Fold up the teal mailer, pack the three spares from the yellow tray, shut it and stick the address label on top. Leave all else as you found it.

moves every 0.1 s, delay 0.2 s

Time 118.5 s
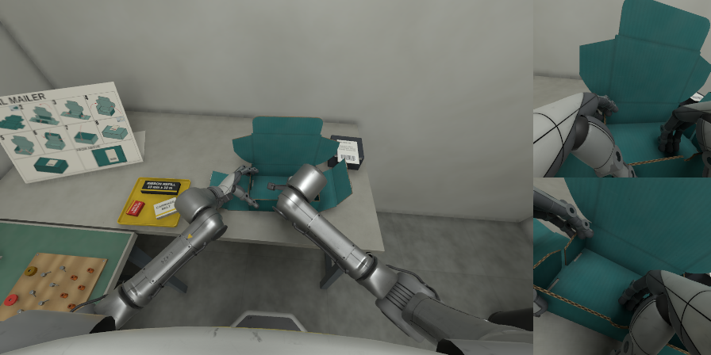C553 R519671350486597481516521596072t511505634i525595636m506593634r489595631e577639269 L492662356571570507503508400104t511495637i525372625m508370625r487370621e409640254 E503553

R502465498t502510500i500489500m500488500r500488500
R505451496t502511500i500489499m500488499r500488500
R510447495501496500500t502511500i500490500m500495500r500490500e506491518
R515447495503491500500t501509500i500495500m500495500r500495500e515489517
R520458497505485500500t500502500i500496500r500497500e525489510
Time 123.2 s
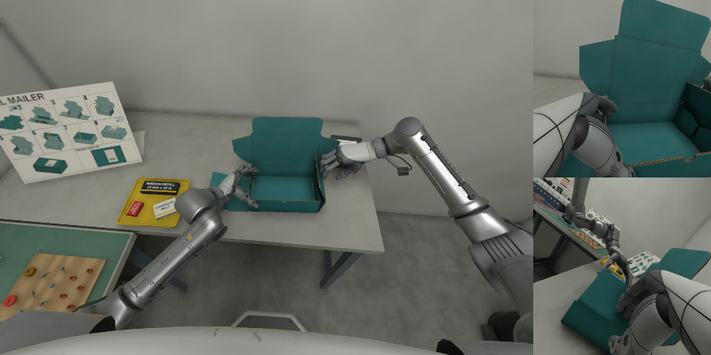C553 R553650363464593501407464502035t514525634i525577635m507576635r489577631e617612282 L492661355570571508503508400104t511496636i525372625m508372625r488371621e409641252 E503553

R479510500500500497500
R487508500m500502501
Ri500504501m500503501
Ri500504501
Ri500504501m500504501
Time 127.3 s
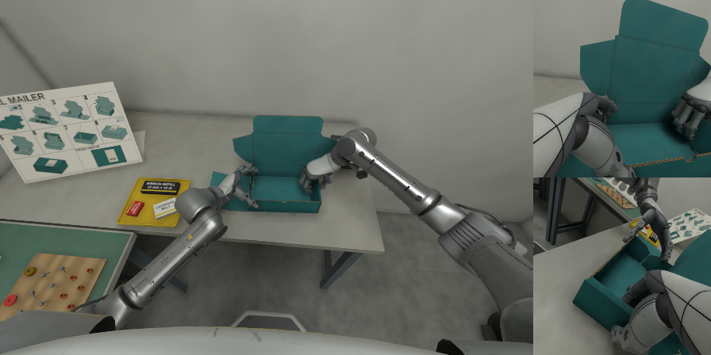C553 R544669363507600500400507498013t517538632i525568634m506568634r489567631e607613291 L492661355570571508503508400104t511497636i525372625m508371625r488371621e409641253 E503553

Rt498528488i498481493r500497499 L499499498
Rt498528487m499491496 L496493497
Rt498528488r500497499 L493488497
Rt497527488r500497499 L493485497t500496501m494501500
Rt497527488 L495489497t501496501m496499500r504502501
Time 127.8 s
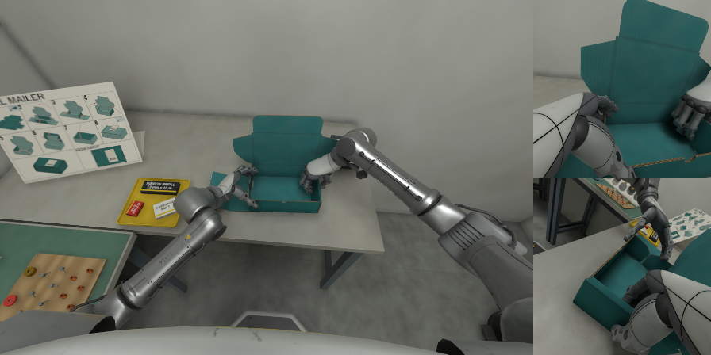C553 R544669363507600500400507498011t517539632i525567634m507567634r489565630e607613291 L491660354570571507503507400104t511495637i525372625m506373626r488373622e407640253 E503553

Rt497527488 L498495499m497500500r503501500
Rt496527488r500497499 Lm497501500
Rt496527488 Lt500499500
Rt496527488 Lt501496500
Rt496526488 Lt501495500
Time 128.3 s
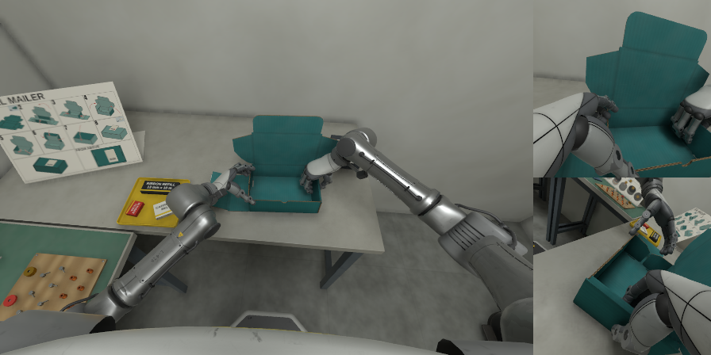C553 R544669363507600500400507498011t517540632i525567634m506567634r489565630e607613291 L489656353571570506503506400101t512490637i525372625m503373626r491381625e405639253 E503553

Rt495526489 L499499499t501494500
Rt495526489r500497499 Lt501494501
Rt495526489 Lt501494501
Rt494526489 Lt501494500
Rt494526489 Lt501493500
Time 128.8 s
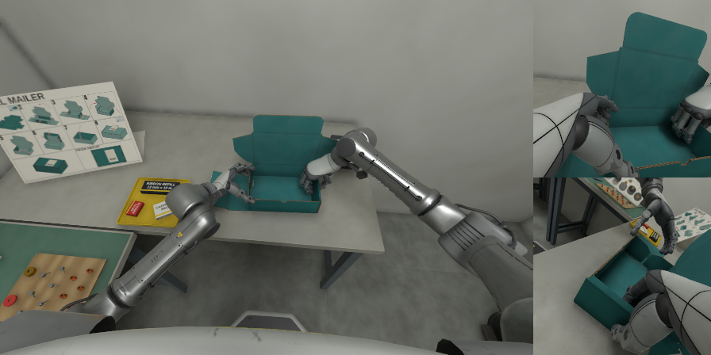C553 R544669363507600500400507498011t517540632i525567634m506566634r489565630e607613291 L489656353571570506502506400097t512486638i525372625m503374626r491381625e405639253 E503553

Rt494526489 L500500500t501494500
Rt494526489 Lt501494500
Rt493526489 L500496499t496524496i500504502m504500501r497495500e497498503
Rt493525489 L502483495500500501500t496527496i500507505m504504504r497498502
Rt493525489r500497499 L508472491500500504500i500510507m503508506r498502504
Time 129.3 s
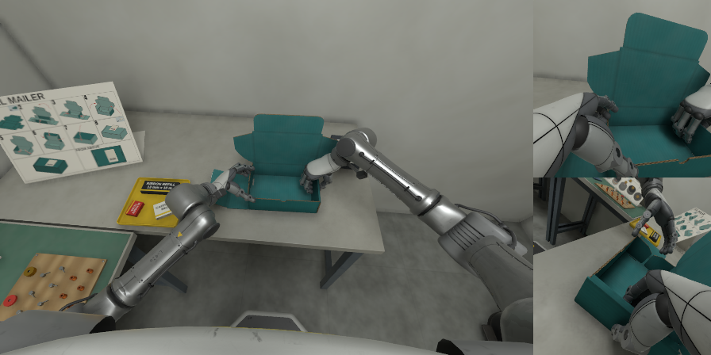C553 R544669363507600500400507498010t517540632i525567634m506566634r489564630e607613291 L489655353571570506502505400092t513481638i525372625m503374626r491381625e404639253 E503553

Rt492525489 L525472488498501512500t498513497i500511507m501510507r499509506
Rt492525489 L540478487496502520500i500512506m500511506r500511504
Rt492525489 L549484488495503524500i500512504m500511504r500511502
Rt492525489 L551488488495503526500i500511502m500511502r500511501e553494560
Rt492525489 L552490487496503526500i500511500m500511500r500510500e557487562
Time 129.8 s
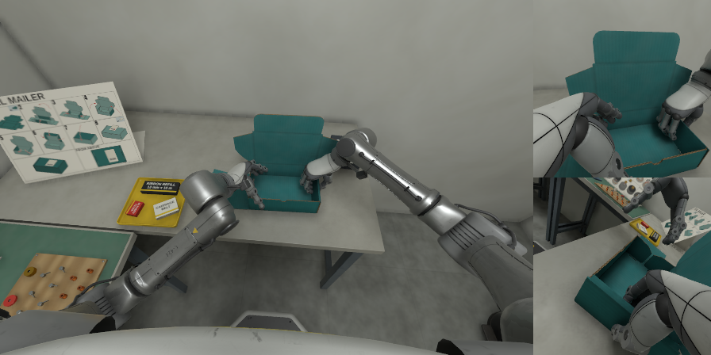C553 R544670363507600500400507498010t517540632i524566634m506566634r489564630e607613291 L501644348554584502500502400104t509511633i524387635m506386635r489388631e412640263 E503553

Rt492525489 L554491487496504525500i500509499m500511500r500511500e553475568
Rt492525489 L558496489496503521500i500509499m500511500r500511500e548463570
Rt492525489 L559503493497502515500i500504500m500506500r500505500e544457562
Rt492525489 L553510496i501505500m500505500r500504500e539469539
Rt492525489 L543514497t500498501i500502500m501500500e533486513
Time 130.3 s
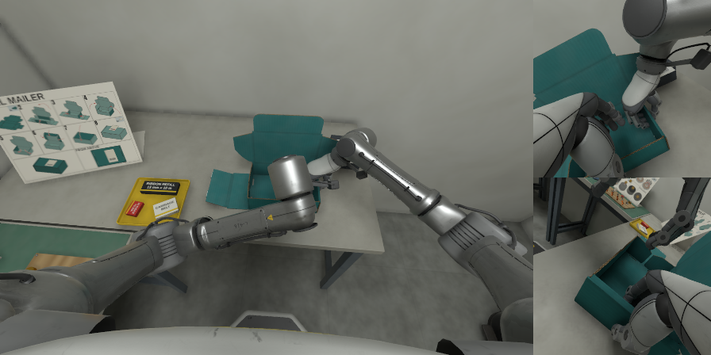C554 R544670363507600500400507498010t517540632i524567634m506566634r489564630e607613291 L529642341514599494496494400091t509511633i524404635m506403635r489405631e440630297 E503553

Rt492525489 L527518497t500487503i500507500m500503500e520498499
Rt492526488i498481492m500490496 L512519498500500499500t500498501i500502500m500502500
Rt492526488 L503512499t500498500m500503500
Rt492526489 L500504499t500499499i500498500
Rt492526489r500497499 Lt501493500
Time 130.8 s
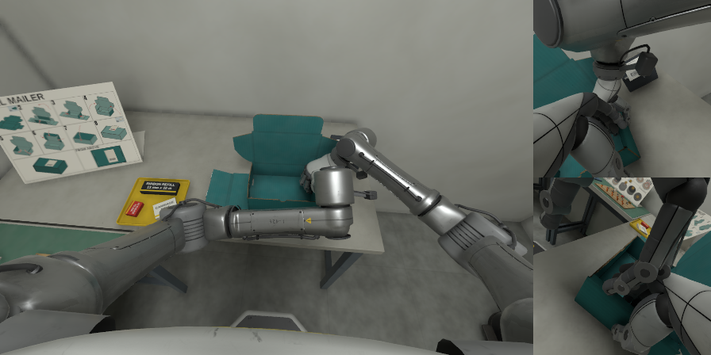C554 R544670363507600500400507498009t517540632i525566634m507565634r489564630e606613291 L545651340509599493496493400080t509505634i525410635m506407635r489407631e454622305 E503553

Rt492526489i497482493 Lt502491500
Rt492526488m499491496 Lt502490500
Rt491521491i498486495m499493497r500498499 L499501500t501492500i500501500
Rt492516495i500489497m500495498r500499500 L499505500t500488500i500508500m500504499
Rt493512496i500492497m500496498 L499508500t500501500i501500500m499500500
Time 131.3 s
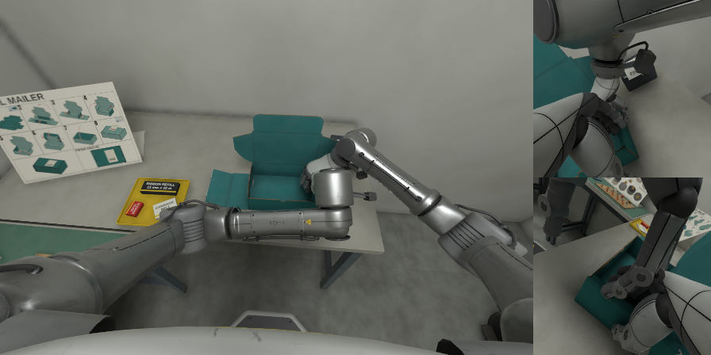C554 R544670363507600500400507498009t517540632i524566634m507565634r489563630e607613291 L545651340510599493496493400070t511495634i525408635m507408635r489407631e454622305 E503553

Rt493510497i500493498m500497499r501500500 L499508500499501500500t500499500i500498500m500499500
Rt494509497i499494498 L499507499
Rt494508498m500498500 L499508499m500497501
Rt495507498r499501500 L499510499m500496502
Rt495506498i499495499m500499500r499501501 L499512499m500496502
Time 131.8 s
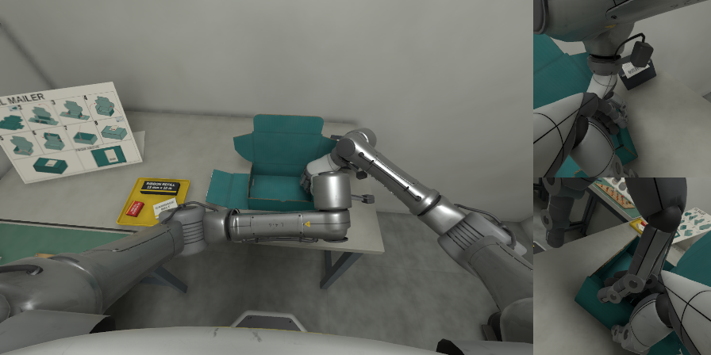C553 R544670363507600500400507498010t517539632i525566634m507565634r490564630e607613291 L545654340510599494496494400064t512490634i525409635m506411634r489407631e454623304 E503553

Rt495506498 L499513499
Rt495506498i500498499 L499515498m500494504
Rt495506498i500499500 L499515498m500493505
Rt495506498r500499500 Lm500492505
Rt495506498 Lm500491506
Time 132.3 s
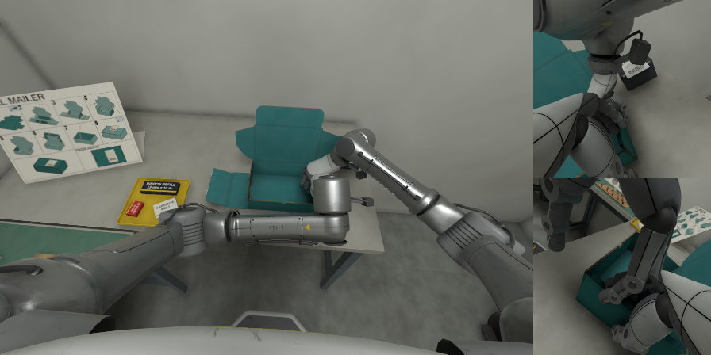C553 R544671363508600499400508498008t517539633i525563633m507564634r489565631e606613292 L545655341510599496496497400063t512490634i525409635m506412632r489407631e454624304 E503553

Rt495506499 Lm500490506
Rt495506499r500499500
Rt495507498 Lm500489506
Rt496517493i499493497m500496499r500498499 L498512498m500488506
Rt498529486i498486494m499493497r500496499 L498508498m501487506
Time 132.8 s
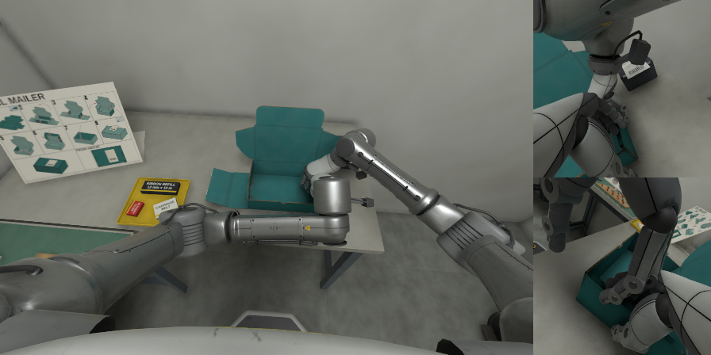C553 R544671363508600499400508498008t517539633i525563634m507564634r489564631e606613292 L545655341510599497496498400063t512490634i525409635m506412633r489407631e454624304 E503553

Rt498530485i498486494m499493497 L499506498495500499500
Rt498529486i498485494m500494498r500497499 L500503498m501485504
Rt497529487r500497499 L500503499
Rt497528486m500493497 Lm501485503
Rt497529486 L499506499m501485502
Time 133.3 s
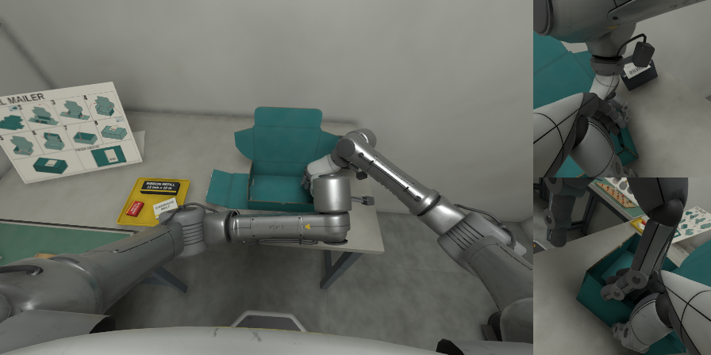C553 R544670363508600500400508498004t517542632i525562634m506562633r489560630e606613291 L545654341510599495496496400064t512490634i525409635m506411636r489407631e454624304 E503553

Rt496529486 L499508499m502486501
Rt496529486 Lm502487501
Rt496529486
Rt496529486r500497499 Lm501490501
Rt495528486
Rt495528486 Lm501491501
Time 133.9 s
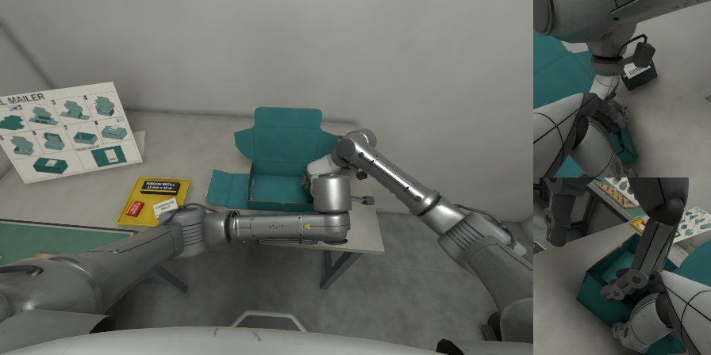C553 R544671363507600499400507498004t517542633i525562634m506561633r489560630e606613291 L545654341510599496496496400067t512490634i525409635m507405636r489407631e454624304 E503553

Rt494525489i498488496m500494498 L499508500m501492501
Rt492519492i499491497m500496498r500498499 L499510500m501493501e498499502
Rt492515494i499494498m500497499r500499500 L499512499m501493501
Rt493512495i500495498m500498499 L499514499m501494501
Rt493511496i500496499m500499499 L499515499
Rt494509497i500496499 L499516499m501495502
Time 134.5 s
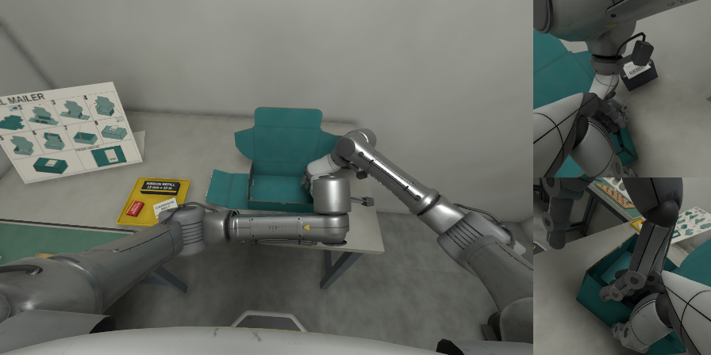C553 R545671363507600499400507498005t517541633i525563634m507562634r489560631e606613292 L545654341510599497496497400067t512490634i525409635m507405635r489407631e453623304 E503553

Rt494508497i499497499 L499517500
Rt495508497i499498499m500499500 L499517500m501496504
Rt495508497i499497499 Lm500497504
Rt495508498 Lm500497505
Rt495507498
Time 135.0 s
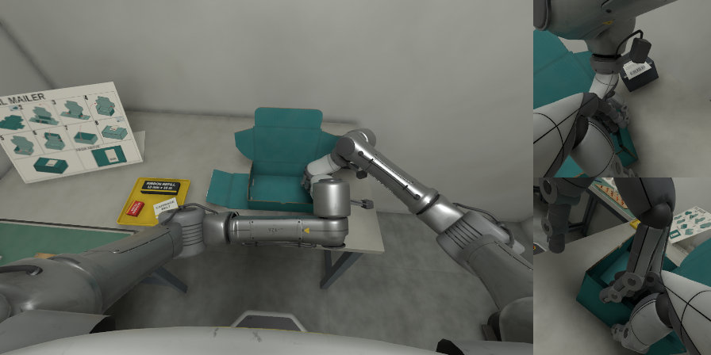C553 R545671364507600498400507498006t517540633i525563634m507562634r489560631e606613292 L545655341510599499497500400066t512490634i525409635m507406633r489407631e453624304 E503553

Rt495507498
Rt495507498 Lm501496505
Rt495507498
Rt497504499i500498500r500499500 L498510498t500498500i500503500m500501503r500503500
Rt500501500i500499500m500499500r500500499 L498496498t501495500i500506500m500506501r500506500
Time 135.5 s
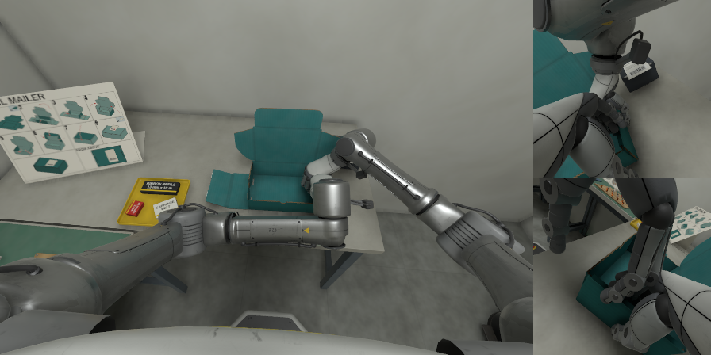C553 R545671363507600498400507498006t517540633i525563634m507562634r489560631e606613292 L545655342510599500497500400066t512490634i525409635m506407634r489407631e453624304 E503553

Rt500500499i500501500m500501500r500501500 L492482500494504500500t501491500i500509500m500510500r500509500
R499497499t500499500 L477469505498511500500t502490500i500511500m500512499r500511500e473489516
R499496498i500502500m500502500r500502500 L460467509502517500500t502490500i500505500r500506500e451485519
R498495498t500499500m500502500r500502500 L449477511505521500500t501497500i500505500m500505500r500505500e434484514
R498496499t499496500i500504500m500504500r500504500 L444486513506523500500t500497500i500503500m500504500r500503500e425482508
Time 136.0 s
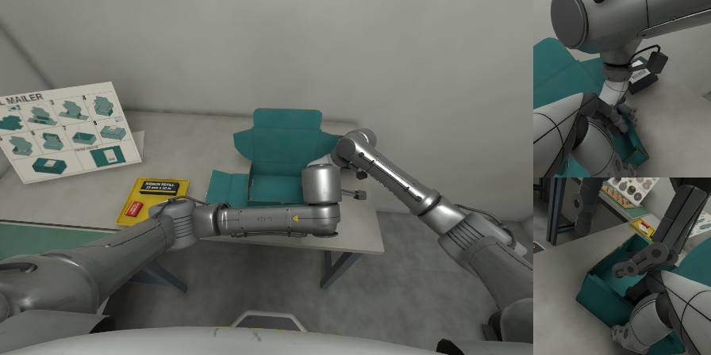C554 R544670362507600499400507498009t517538633i525564635m507563634r489561631e606613290 L538646342509599496485497401045t513480634i525420635m507418635r489418631e447621306 E503553

R499497499t499491500i500508500m500509501r500511501 L443489514506524500500i500502500m500501500r500503500e422477502
R500493499t498488500i500512500m500512501r500511500 L443490514506525500500t501490498i500506499m500503499e422471497
R500480499t498487501i500513501m500513501r500511500 L443490514507524500500t500499500i500501500m500501500e423465492
R498466499t498487501i500513501m500512501r500512500 L444491514507524499500i500499500
R495455498500501501500t498488500i500512500m500512500r500514501 L446495513505525499500t499503501
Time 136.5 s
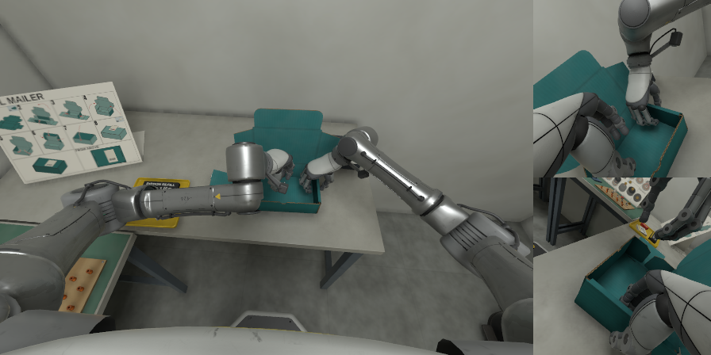C554 R544667362507600500400507498031t515528634i525575635m507574635r489573631e608613290 L509639350509600504444508417032t515472633i525425635m507423635r489423631e409610310 E503553

R485459496500503503500t498488500i500511500m500511500r500515500 L449499513504525498500i500499500
R466480492500505505500i500507500 L453504514503525496500
R457500491500506505500i500503500r500505500 L459507513501523496500
R467513495 L468506511501518496500
R480519499500501502500 L476505508500514497500e493450512
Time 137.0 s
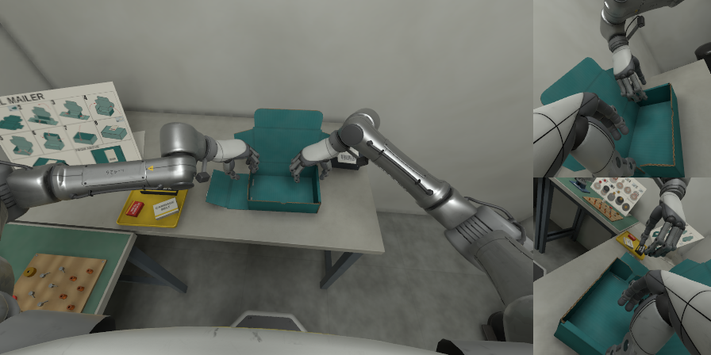C554 R534651361502600500400502503064t512511634i525592636m507591635r489592631e609610293 L482639358516599508413517453035t514475634i525423635m507423635r489423631e376586303 E503553

R486520499 L477505508500512498500
R490520499 L476504509501512499500e503466512
R495521499 L476504508501513499500e501496502
R499522499 L477504506500514498500e500518496
R500522498 L476508506500515497500e502526496
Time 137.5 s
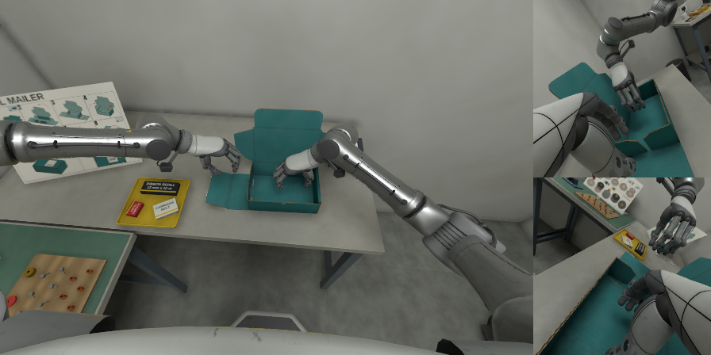C554 R523661360500600500400500506065t512510634i525592635m507591635r489592631e601616292 L468642363522597505405522478035t514475634i525423635m507423635r489423631e371561307 E503553

R500520499 L471520508500517496500e509534500
R501518499 L469534508500516495500e514540501
R501515499 L478545504500510495500e517542501
R501512499 L488549500500504496500e518540500
R501506499 L496543498500501497500e518533501
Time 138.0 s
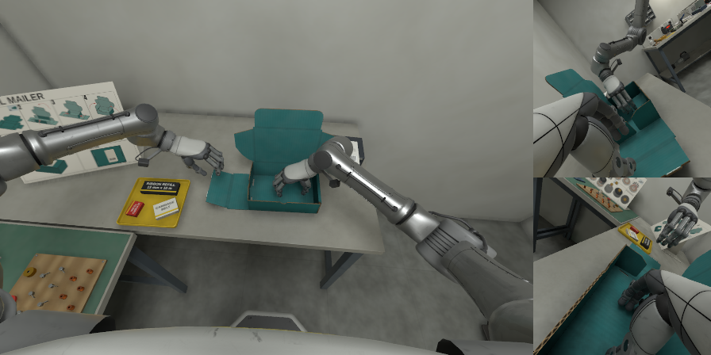C554 R524672360500600500400500506065t512510634i525592635m507591635r489592631e598619290 L453653368531595499405531504035t514475634i525423635m507423635r489423631e373575305 E503553

Rm499501501 L503533498
L511519499500500499500
Rt500502500m499502501 L516506499500500498500
L516494499500500498500
L515485499500500497500
